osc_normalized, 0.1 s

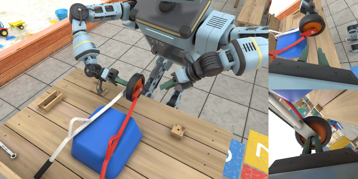R 473 29 134, -16 99 -1, -54 -10 -84, 12. L 433 208 196, 30 -64 -70, -84 17 -51, 30. Base. Camera 972 479 758, -55 -45 -70, -63 77 0

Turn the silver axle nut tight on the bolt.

[0.000, 0.000, 0.000, 0.003, 0.004, 0.002, 0.51, 0.000, 0.000, 0.000, 0.000, 0.000, 0.000, 0.46, 0.000, 0.000, 0.000]
